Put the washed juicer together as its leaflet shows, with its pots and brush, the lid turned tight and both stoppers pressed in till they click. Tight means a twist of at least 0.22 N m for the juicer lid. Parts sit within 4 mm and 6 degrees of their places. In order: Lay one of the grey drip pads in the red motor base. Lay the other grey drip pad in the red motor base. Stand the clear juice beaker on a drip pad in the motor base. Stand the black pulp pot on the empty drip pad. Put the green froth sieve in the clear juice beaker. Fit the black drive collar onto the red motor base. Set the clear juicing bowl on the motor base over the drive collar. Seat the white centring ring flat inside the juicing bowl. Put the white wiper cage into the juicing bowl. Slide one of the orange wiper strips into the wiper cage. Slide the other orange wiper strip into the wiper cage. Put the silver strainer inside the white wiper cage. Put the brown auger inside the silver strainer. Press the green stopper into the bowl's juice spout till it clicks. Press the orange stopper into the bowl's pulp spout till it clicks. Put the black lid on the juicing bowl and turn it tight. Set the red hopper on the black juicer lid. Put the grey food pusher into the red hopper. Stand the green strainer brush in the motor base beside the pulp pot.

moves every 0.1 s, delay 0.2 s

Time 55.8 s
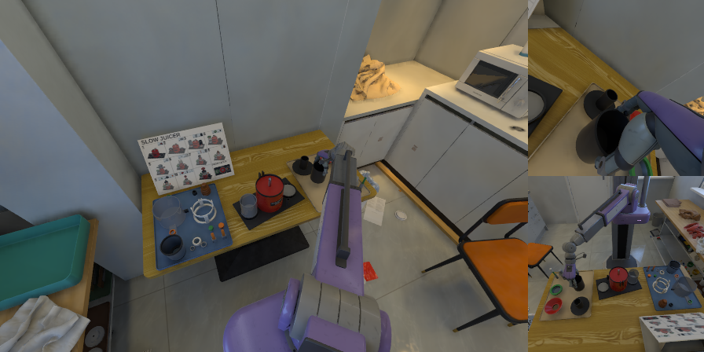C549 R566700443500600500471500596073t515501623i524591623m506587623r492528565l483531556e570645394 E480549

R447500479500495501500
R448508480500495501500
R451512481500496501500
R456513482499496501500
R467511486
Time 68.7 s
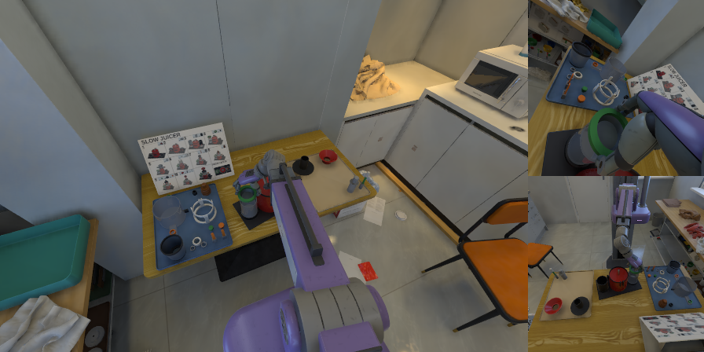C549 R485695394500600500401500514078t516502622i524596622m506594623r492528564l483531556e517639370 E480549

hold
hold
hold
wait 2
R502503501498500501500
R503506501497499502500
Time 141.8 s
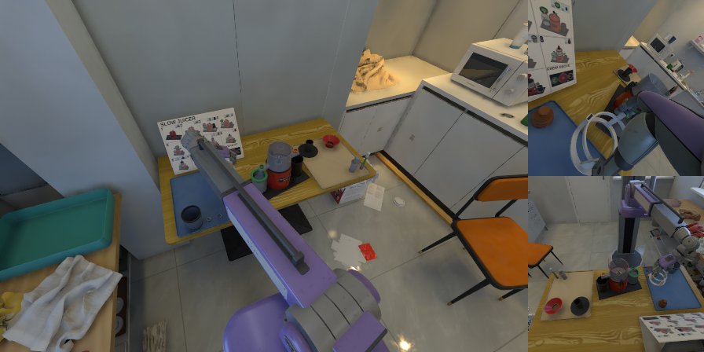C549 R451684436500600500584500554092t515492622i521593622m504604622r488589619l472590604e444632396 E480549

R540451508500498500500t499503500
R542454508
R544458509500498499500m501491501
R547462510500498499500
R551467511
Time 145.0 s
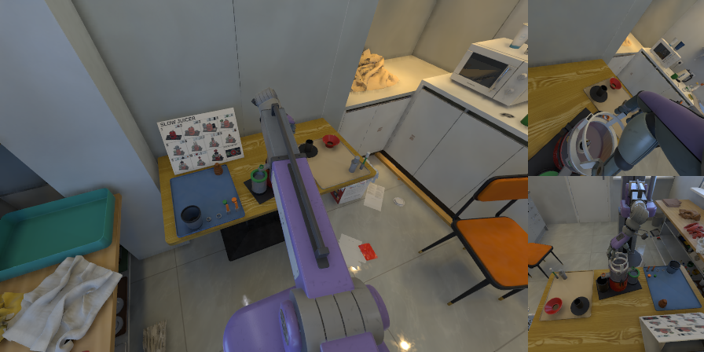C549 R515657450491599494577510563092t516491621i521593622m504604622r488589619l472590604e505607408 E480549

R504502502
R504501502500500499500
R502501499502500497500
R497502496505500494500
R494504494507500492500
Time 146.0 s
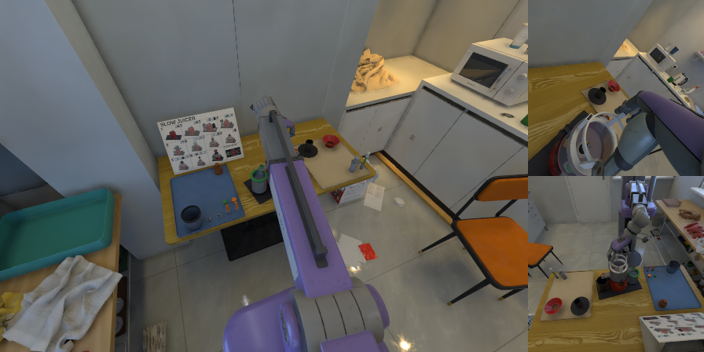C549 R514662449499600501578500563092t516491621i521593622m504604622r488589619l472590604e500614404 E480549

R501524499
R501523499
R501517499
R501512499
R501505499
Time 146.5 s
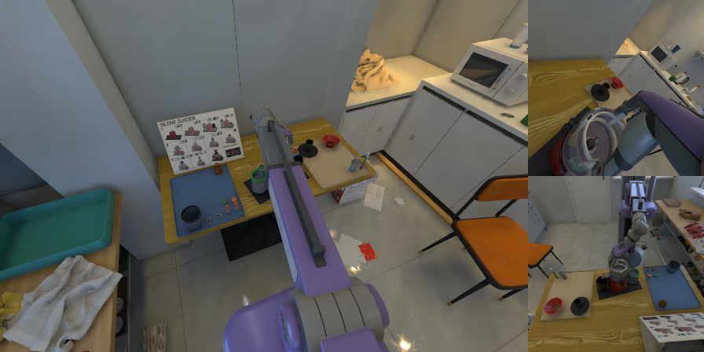C549 R514674449499600501578500563092t516491621i521593622m504604622r488589619l472590604e500624403 E480549

hold
hold
R500499499t499503500m500493501
Rt500501500m500498500
Rt500499500m500501500
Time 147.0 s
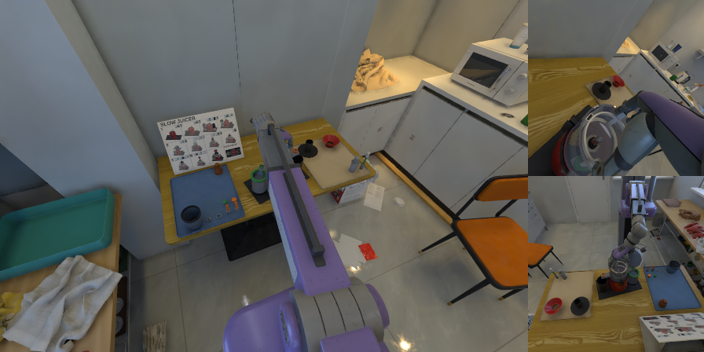C549 R514676449499600501578500563092t516491621i521593622m504604622r488589619l472590604e500625403 E480549

Ri500501500r500501500l500501500
Rt500499500i500502500m500501500r500502500
Rt500499500l500502499
Rt500496499i500503499m500503500r500504500l500503499
Rt500494498i500508498m500505499r500509500l500506497
Rt499492496i500514494m500507497r500515499l500511494
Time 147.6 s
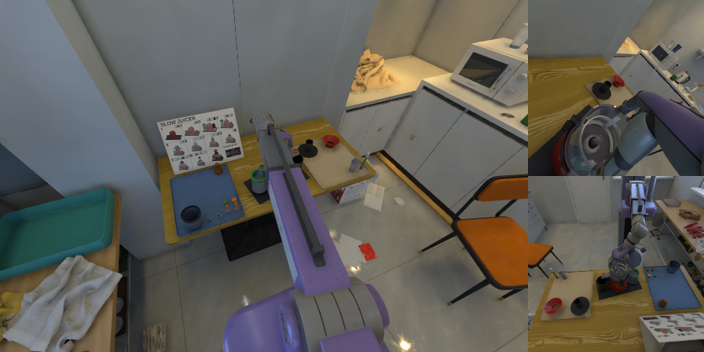C549 R514676449499600501578500563093t516489621i521595622m504606621r488592620l472592603e500625403 E480549

Rt499495497i500512495m500504498r500513498
Rt500499499i500508496m500501499r500512497
Rt500502501i500503498l500504497
Rr500504498l500504497
Ri500499499l500504497
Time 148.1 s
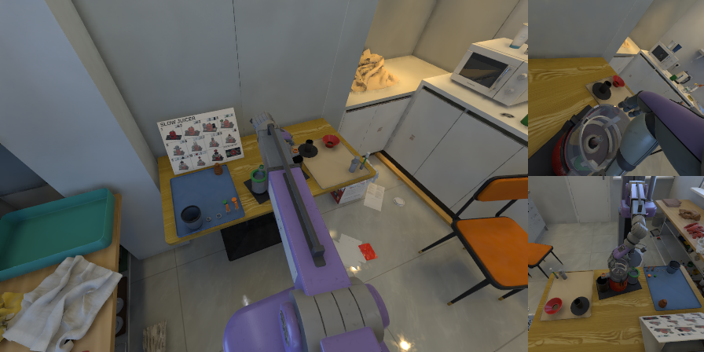C549 R514676449499600501578500563093t515483618i521610616m504612619r488611617l472603597e500625403 E480549

hold
hold
hold
R501492500
R501485500
R501482499
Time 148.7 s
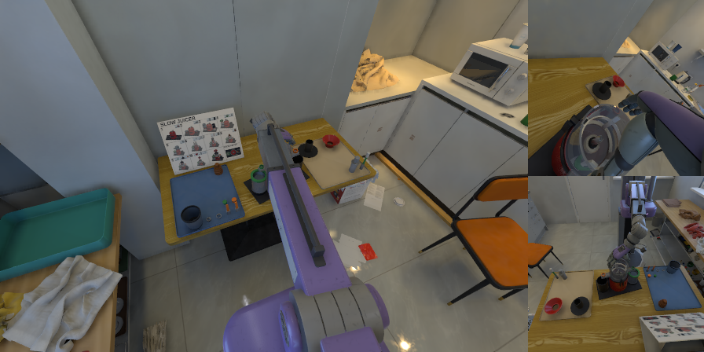C549 R514676449499600501578500563093t515484619i521609615m504612619r488612616l472607594e500625403 E480549

R501485499
R501490499
hold
hold
hold
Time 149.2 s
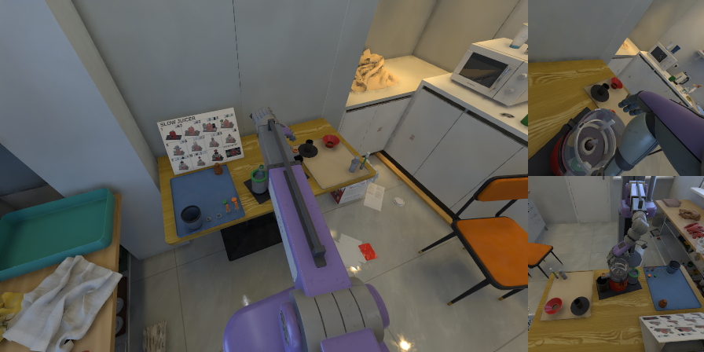C549 R514670449499600501578500563093t515484619i521609615m504612619r488612616l472607594e500620403 E480549

B501496500
B503485500
B506470500
B509456500
B511447500
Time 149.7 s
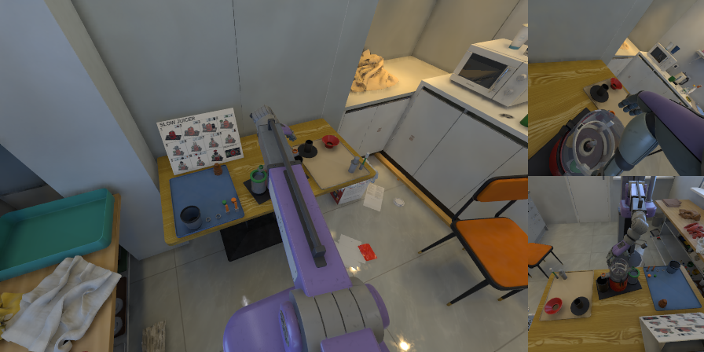C549 R517669450500600501578500563093t515484619i521609615m504612619r488612616l472607594e505620406 E480549

B512444500
B511447500
B509455500
B507467500
B504483500
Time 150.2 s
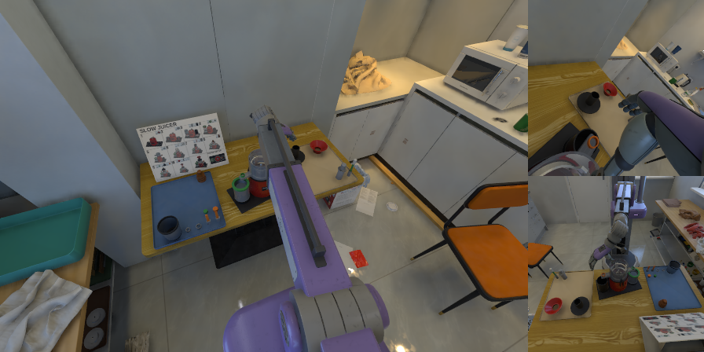C549 R521666450499600501578500563093t515484619i521609615m504612619r488612616l472607594e509616406 E480549

hold
hold
hold
hold
hold
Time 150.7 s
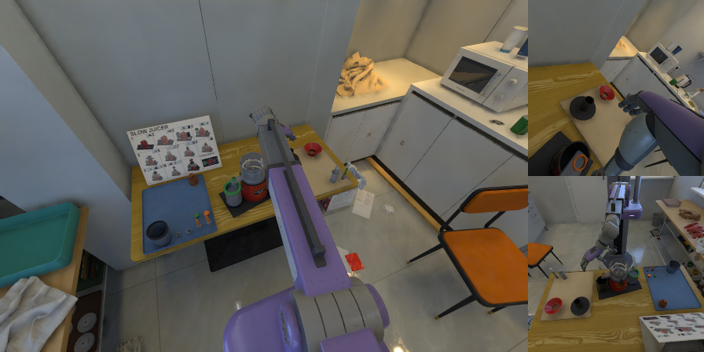C549 R520668447499600501577500564093t515484619i521609615m504612619r488612616l472607594e506619401 E480549

hold
hold
Ri499500501m500496501r500499500
Rt500502501i498498502m500477502r499489504l500496503
Rt500504502i496496502m501449493r500458502l501474510
Rt500505502i495495502m502436473r502432481l505445502
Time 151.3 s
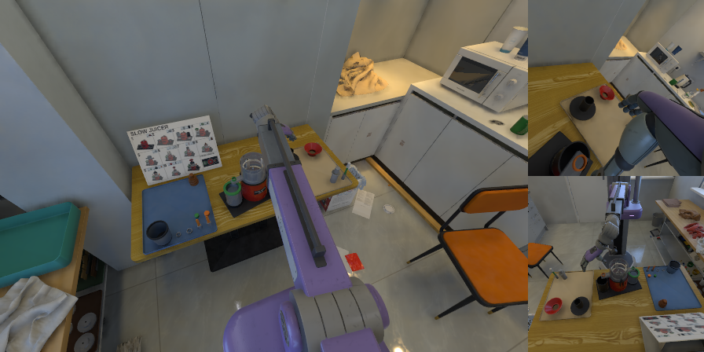C548 R519665450499600501578500563093t515484619i520609616m504604621r487609617l472606595e505615405 E480549

Rt500504502m502450466r503438465l508437482
Ri498498501r504462461l509453468
Rt500501501r502486476l505479477
Rr501496490l502493487
R500499499t500502500i500499500r500499497l502498494
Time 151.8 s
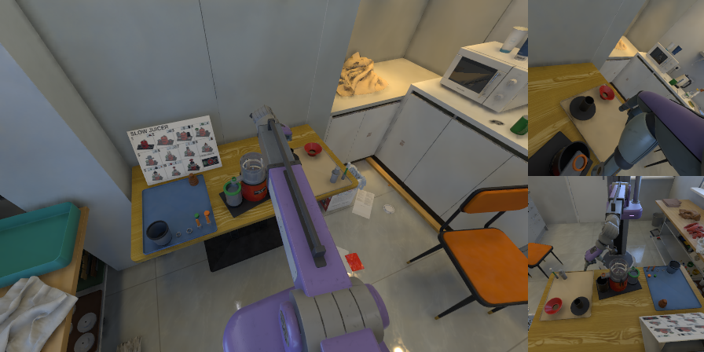C548 R519665450499600501578500563066t515490622i515604618m506537588r491532581l480534577e505615405 E480549

R489497490500496500500t500505500i500496502
R475494478500491500500t500508500i500493502r500500499
R463492467499486501500t500510500i500491503
R458491462499484501500t500510499i500492502
R456492461499484501500t500510494i500493500
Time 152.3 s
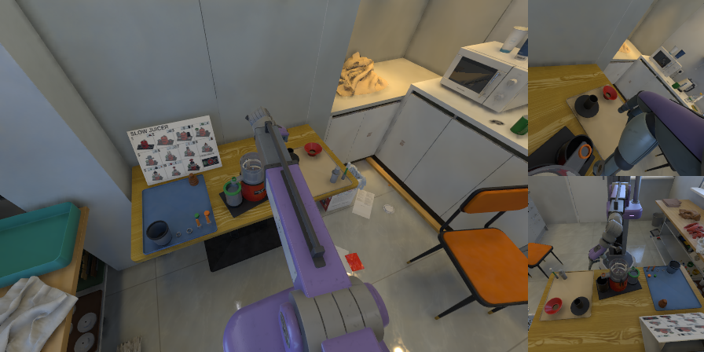C548 R511664444499600500571500571054t515498622i515597620m506537587r491531578l481532571e500614397 E480549

R456492461499484501500t500511488i500491494
R455496461499484501500t501509487i500490488
R455500460499483501500t501510490i501490485
R455507461498483501500t501510493i501490489
R456512462498484501500t501510495i501490494
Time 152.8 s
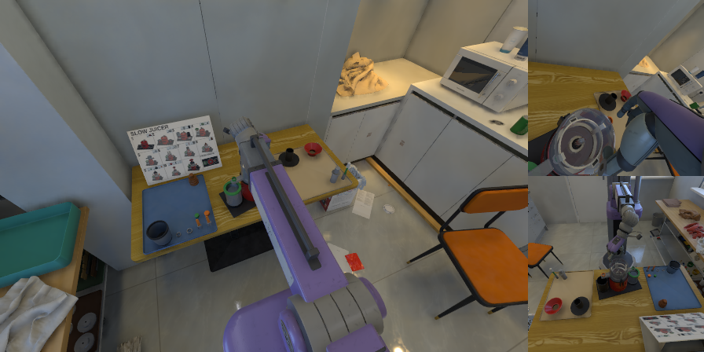C548 R489661425499600499549501587030t516514609i516582611m506537587r491532578l481532571e489612376 E480549

R457518464498485501500t501508497i501490498
R459523464499485501500i501495500
R460528465499485501500
R462531467499485501500t500503499i500497499m500499499r500500499l501500499
R464534469498486501500t500498500i500499500m501500500l501500500
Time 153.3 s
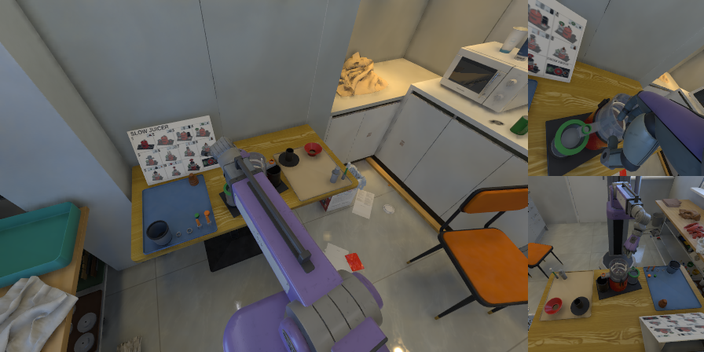C548 R468671408499600497525503597013t517525604i517571606m506536587r491532578l481532571e479619360 E480549

R465537469498487501500t500501500i500498500
R466538470499488501500t500503499i501495498m500500499r500499499l501500499
R466539471499488501500t500499500i500499500m499500500r500499500l501500500
R467539472499487500500t500500501
R467539472499487500500t500499501
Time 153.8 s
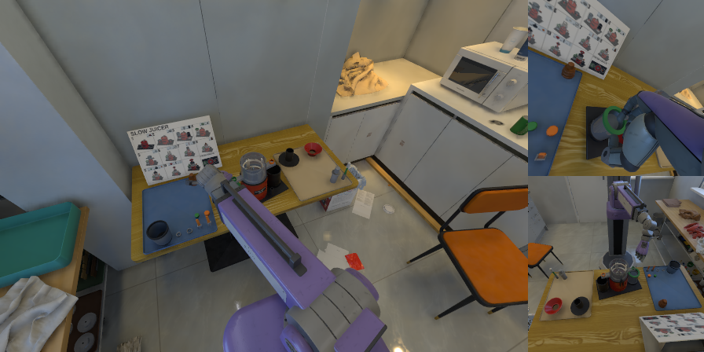C548 R451688393500600495504505600009t517528603i518567604m506536586r491531578l482532570e469633348 E480549

R470539474499489501500
R474539477499491501500r500501500
R483534485499494501500
R493526493
R500517499499499501500
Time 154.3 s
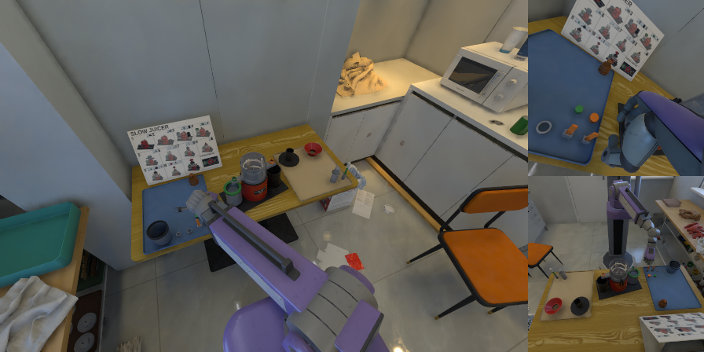C548 R437707382502600495487506599010t517527604i518568605m506536586r491531578l482532571e461648340 E480549

R501511500l500501500
R501505500
hold
hold
hold
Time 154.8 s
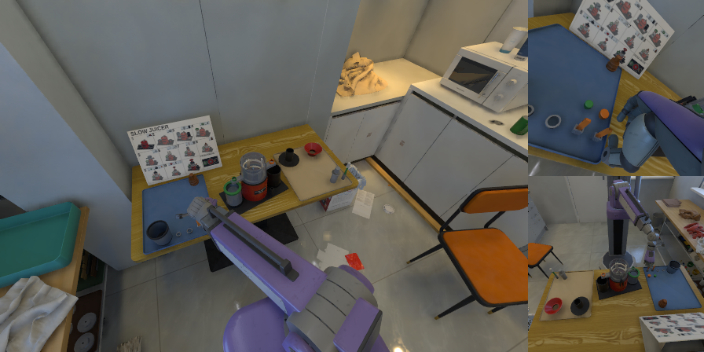C548 R437713381501600494486506599010t517527604i518568605m506536586r491532578l481533570e461653341 E480549

hold
hold
hold
R502499501
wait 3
R501509500
R501517500
R501518500
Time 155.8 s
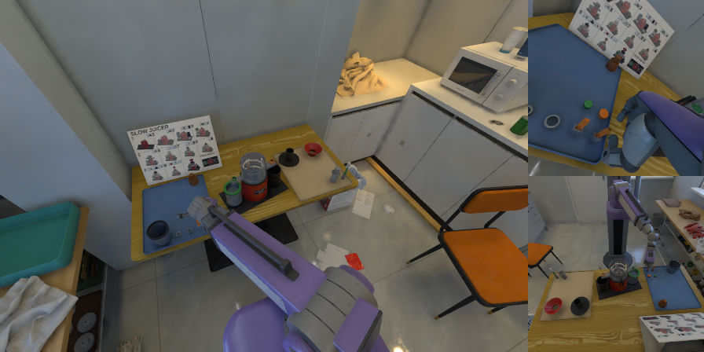C548 R437714381501600494486506599010t517527604i518568605m506536586r491532578l481533570e461653341 E480549

R501512500
R501506500
hold
hold
hold
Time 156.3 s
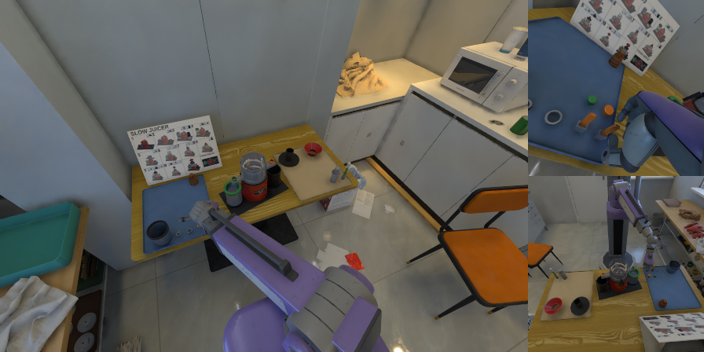C548 R437720381501600494486506599010t517527604i518568605m506536586r491532578l481533570e461658341 E480549

Rt500504500i500497500
Rt500505500i500495500
hold
Rt500503500i501495499
Ri501495499
Rt500502500i501495499
Rt500502500i500495499
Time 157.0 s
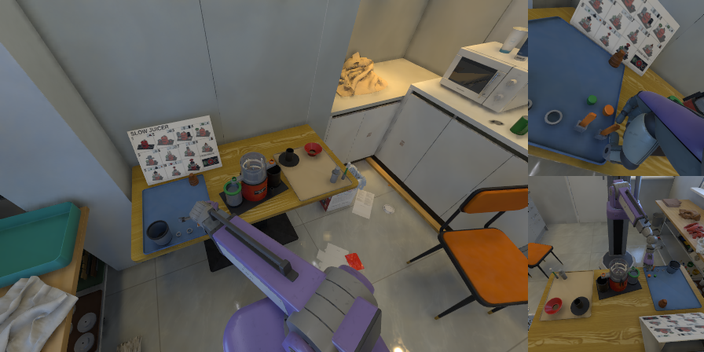C548 R437720381501600494486506599002t517532604i518562605m506536586r491532578l481533570e461658341 E480549

Rt500503500i500495499
Rt501504500i501495499
Rt500504500i501495499
Rt500504500
Rt500502499i500499499
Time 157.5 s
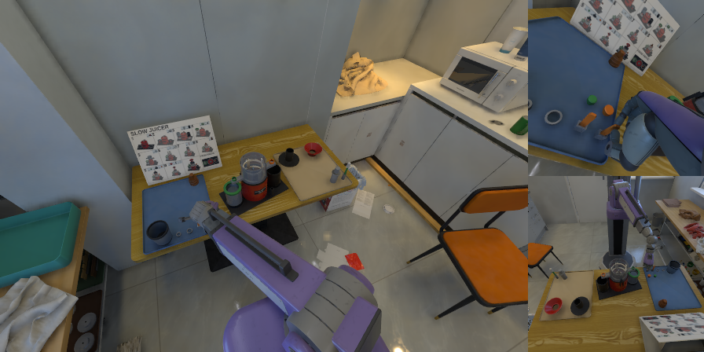C548 R437720381501600494486506599000t518536604i519555604m506536586r491532578l481533570e461658341 E480549

Rt501504496i501494496m501500499r500499498l501499499
Rt501510492i502489491m501498496r500499496l501499496
Rt502514490i503486489l502499496
Rm500498496r500499496l502500496
Rt502515491i503487490m500498496r500499496l502500496
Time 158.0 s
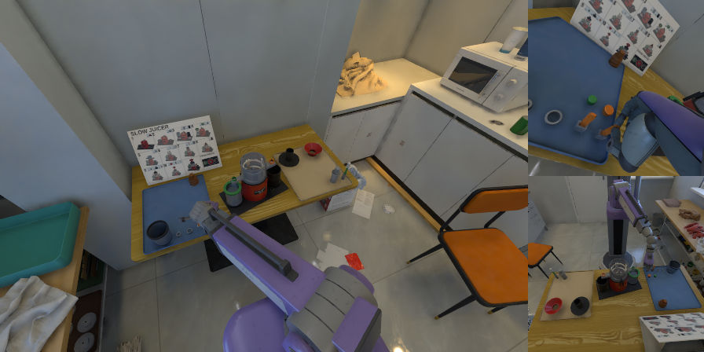C548 R437720381501600494486506599000t518539603i520552602m507535584r492531576l482532568e461658341 E480549

Rm500498496r500499496l501499496
Rm500499496r500499496l501499496
Rm500499496r500499496l500499496
Rm500499496r500499496
R501497500m500499496r500499496l500500497
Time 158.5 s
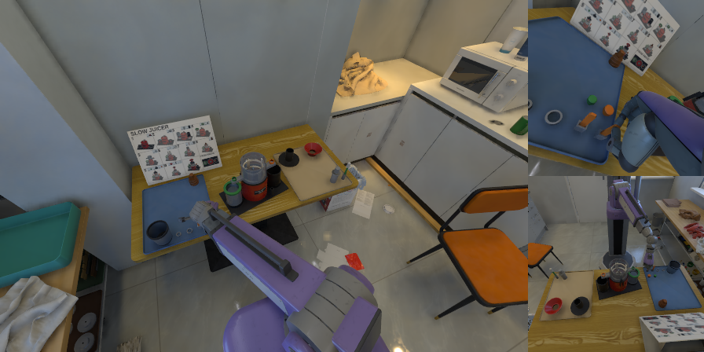C548 R437720381501600494486506599000t518539603i520552602m507532578r492530571l484531561e461658341 E480549

R501487500m500499496r500499496
R501475500
R501462500m500500497r500500496l501501499
R501453501
R505446505500499500500
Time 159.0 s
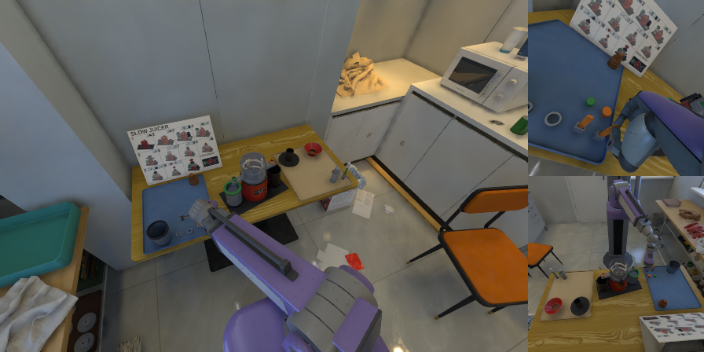C548 R437714381501600494486506599000t518539603i520552602m507531573r492528566l483530557e461652341 E480549

R510443510500498500500m500501498
R517446518500497500500
R522450525500497500500
R527455531500496500500
R530458533500496500500
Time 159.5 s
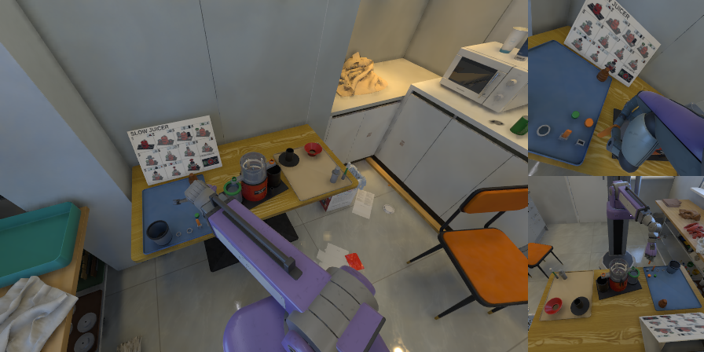C548 R441688386501600494483506598000t518539603i520552602m507532570r492528565l484531556e467631345 E480549

R533460534500495500500
R534461534500495500500
R538464533501495500500
R541466531501495500500
R546471528501495500500
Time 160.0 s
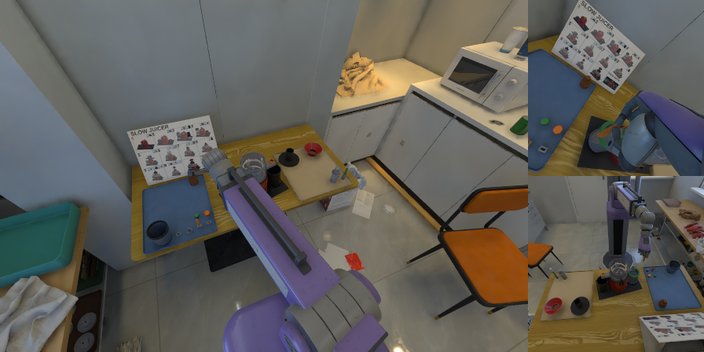C548 R456669402501600493475507597000t518539603i520552602m507532569r492528565l484531556e481616359 E480549

R549474525500494500500
R554479522500494500500
R555483519500494500500
R555489516500495500500
R550494514500495500500
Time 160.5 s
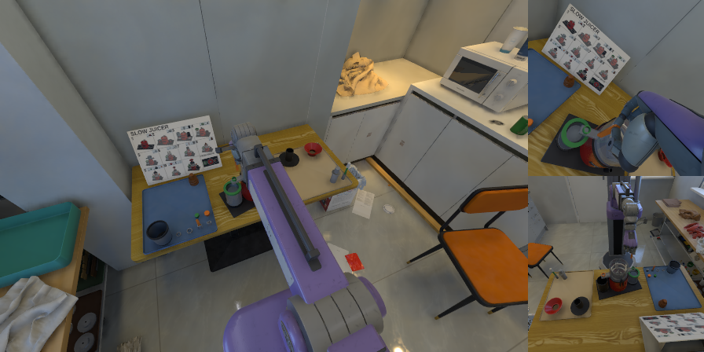C548 R479656415502600494466506594000t518539603i520552602m507532569r492528565l484531556e501606370 E480549

R535505509
R517513504
R505515501500500499500
R501509500
R501505500
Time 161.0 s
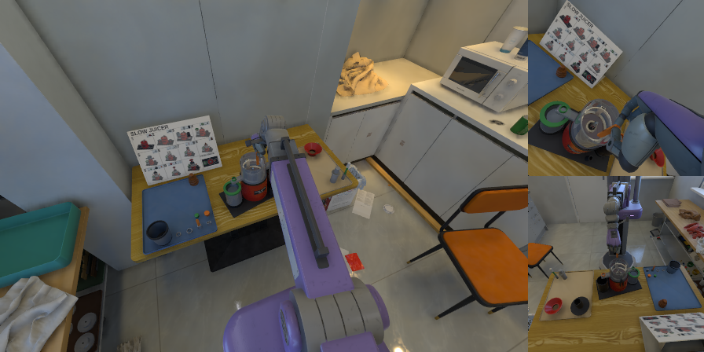C548 R495657419502600494461506592000t518539603i520552602m507532569r492528565l484531556e513608374 E480549

R500501499
hold
hold
hold
R501506499501499501500
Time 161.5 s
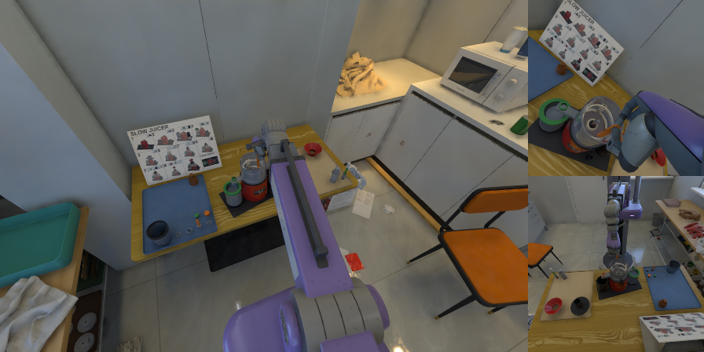C548 R495659419502600494461507592000t518539603i520552602m507532569r492528565l484531556e513609374 E480549

R502513498501499503500
R502518498
R501519499
R500515500
R500510500
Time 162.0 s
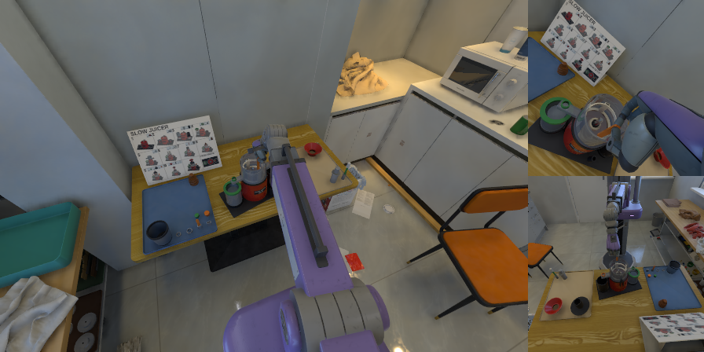C548 R496665419500600495460505592000t518539603i520552602m507532569r492528565l484531556e515615373 E480549

R501504499
hold
hold
hold
hold
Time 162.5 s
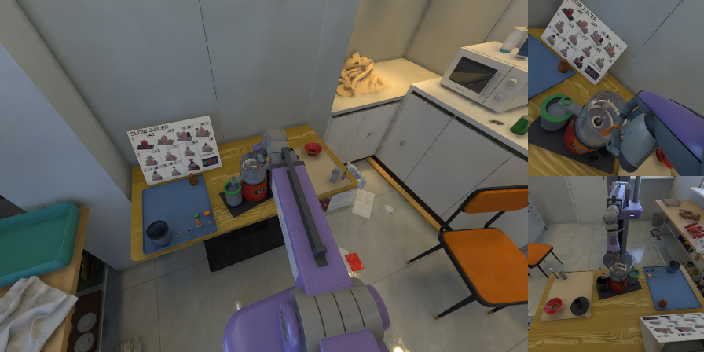C548 R496668419500600495460505592000t518539603i520552602m507532569r492528565l484531556e515617373 E480549

R500500500
R500502500
R501504500
R501506500
R501511500
R500516500
R500516499
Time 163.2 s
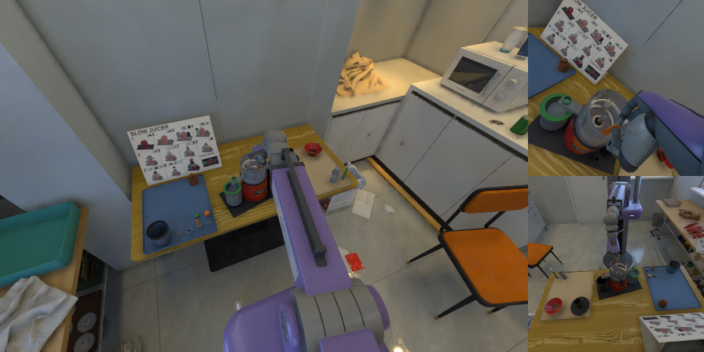C548 R496671419500600495460505592000t518539603i520552602m507532569r492528565l484531556e515619373 E480549

R501512499
R501506499
hold
hold
hold
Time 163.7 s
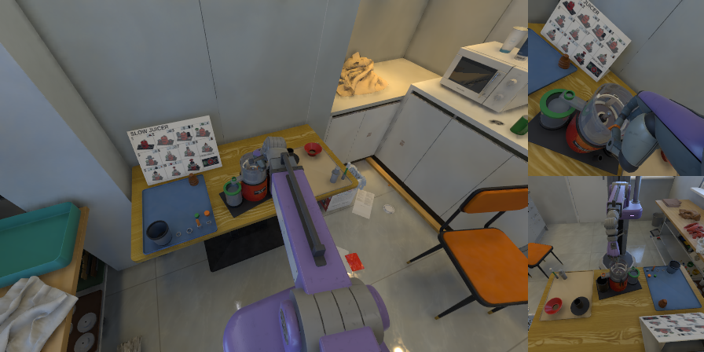C548 R496676419500600495460505592000t518539603i520552602m507532569r492528565l484531556e515624373 E480549

Rt501508495i501493495r500500499
Rt500500501i500501500r500500501
Rt500499500r499500500
Rr500500499
Rt500499500i499500500r500500499
Rt500498500
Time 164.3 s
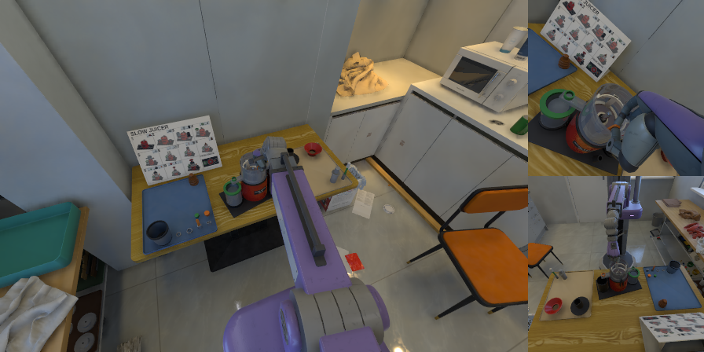C548 R496676419500600495460505592000t518538604i520554603m507532569r492528565l484531556e515623373 E480549

Rt500494500i499504501m500500501r500500501l500500501
Rt499491500i498510502m500500503r500500504l499500502
Rt500494500m500502511r499502509l499500508
Rt500499500i499505501m500501508l500499508
Rt500502500m499503511r499502507l500501509
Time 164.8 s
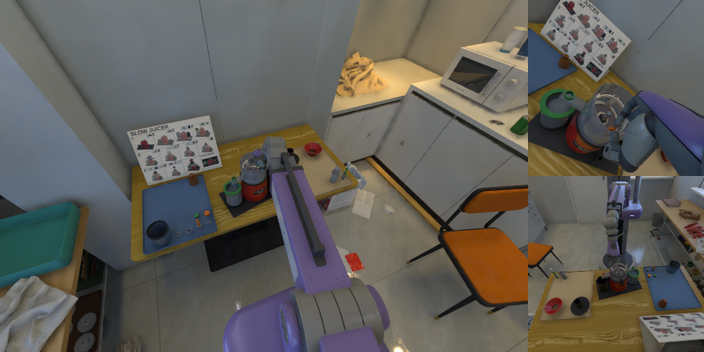C548 R496676419500600495460505592003t517530604i518562605m507533574r492529569l483531559e515624373 E480549

Rt500503500i500499500r500501503l500501504
Rm499503507r500501503l500501503
Rm500501503l500501502
Rt500501500m500501502l500501504
R501497500t500498500i500502500
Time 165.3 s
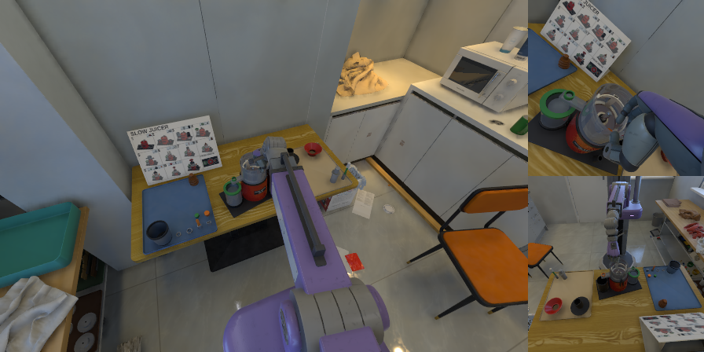C548 R496676419500600495460505592002t517533604i518563605m506536586r491531578l483532568e515624373 E480549

R501484500t500494500i499505500
R497471498m500500501
R481474493499502500500l500500501
R463487488499503500500
R449502484500503499500
R445509482500503499500
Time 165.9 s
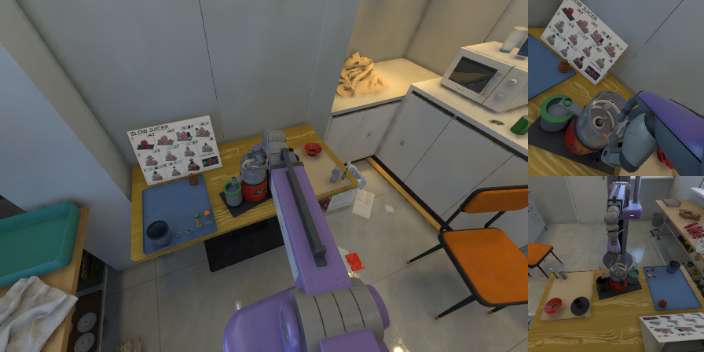C548 R491668418500600494461505592010t517527604i517568605m506536587r491532579l482532570e509617371 E480549

R444515480500503500500
R446519479500504500500
R449522477500503500500
R452525474500503500500
R456529471500503500500
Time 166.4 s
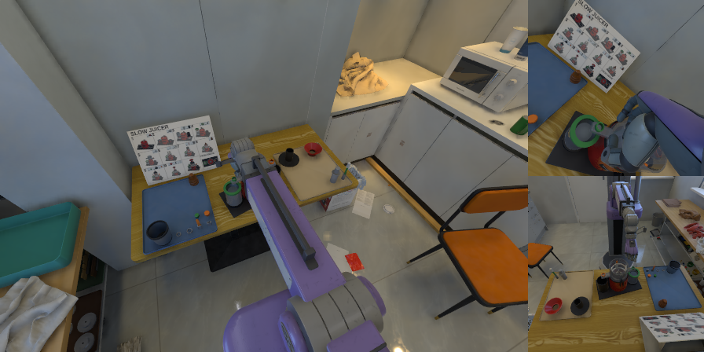C548 R465674409501600494467506594010t517527604i517568605m506536587r491532579l482532570e486623363 E480549

R459531469500503500500
R462533469500503501500
R465535468500503501500
R467538467500503500500
R468538466
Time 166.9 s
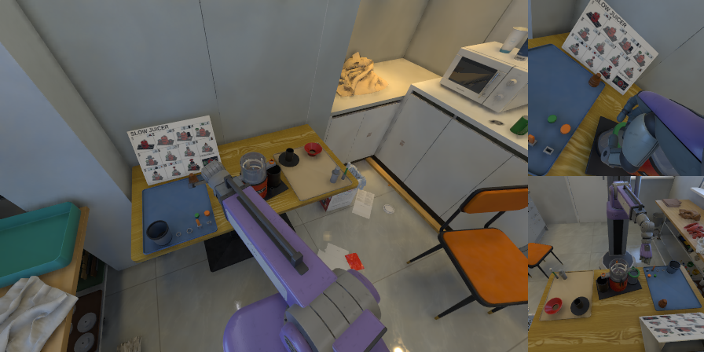C548 R444689395501600494472506596010t517527604i517568605m506536587r491532579l482532570e469635351 E480549

R469536467500502500500
R472534470499502500500
R480528477499502500500
R488521486
R496513494
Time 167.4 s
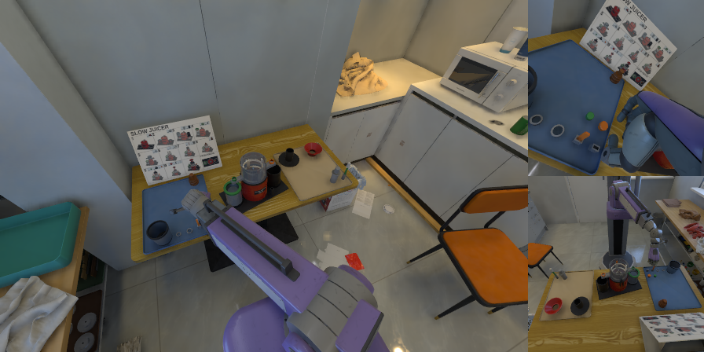C548 R429707380502600494476506597010t517527604i517568605m506536587r491532579l482532570e456649340 E480549

R499508498
hold
R501501500
hold
hold
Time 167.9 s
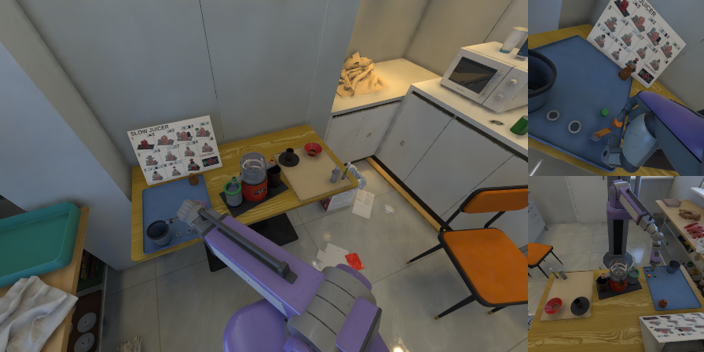C548 R427713377502600494476506597010t517527604i517568605m506536587r491532579l482532570e454653339 E480549

hold
R500508500500502500500
R499516499500504500500
R499518499
R500513499
R501506500
hold
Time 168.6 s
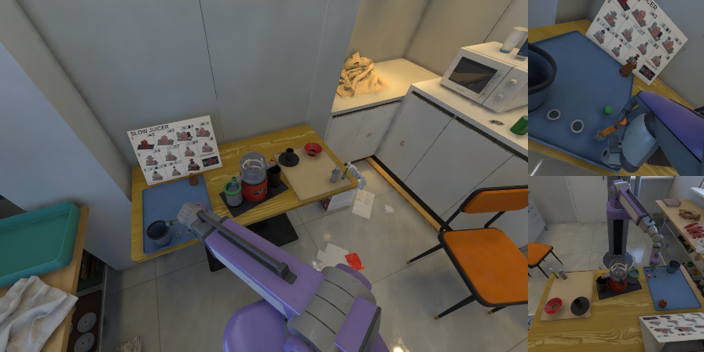C548 R426718377502600494480507598010t517527604i517568605m506536587r491532579l482532570e453658339 E480549

hold
Rt500502500i500498500
Rt500505500i501495499
hold
Ri501495499
Rt500502500i500496499
